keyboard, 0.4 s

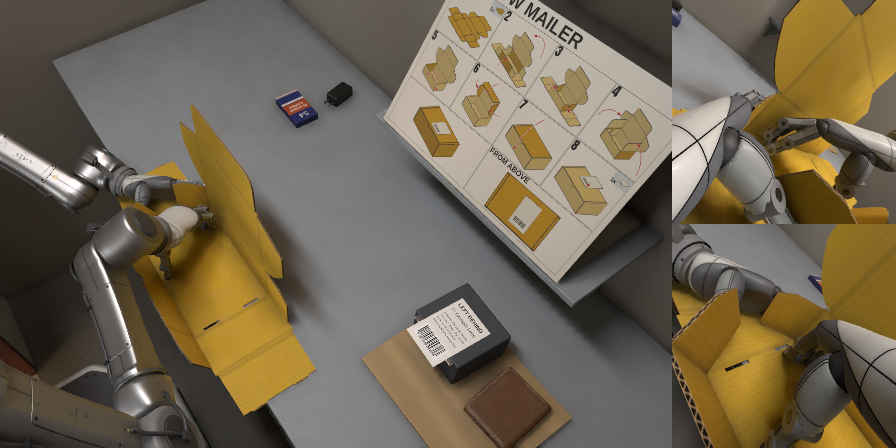R -315 966 643, -4 100 4, 42 -2 91, 104, tips 9 -11 132, 24 109 136, 6 114 133, -11 116 130. L -336 942 682, 40 12 -91, -92 3 -40, 104, tips 6 39 115, 26 -146 109, 6 -143 112, -12 -143 108. Base. Camera 1772, -1 81 58, 100 2 0

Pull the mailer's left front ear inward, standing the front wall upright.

R> x1 L> d3 f1 s5 k1 q4
